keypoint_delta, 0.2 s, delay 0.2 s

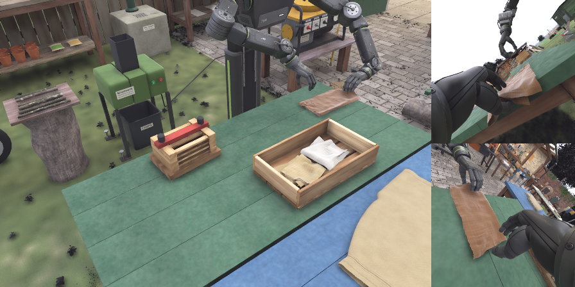R 351 757 1390, 8 100 -3, 91 -9 -40, 34, tips 12 16 105, 18 62 105, 4 63 105, -10 63 102, -23 65 92. L 574 843 1482, -51 73 -46, 55 68 49, 34, tips 13 -20 103, 18 -66 105, 4 -67 105, -11 -65 103, -23 -66 92. Base. Camera 858, -4 60 80, 100 6 0

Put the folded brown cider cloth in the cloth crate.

R500500500t500500500m500500500l500500500 L500498500498497499503504503t499500501i500506500m500507501r500506499l500505500 B500500500
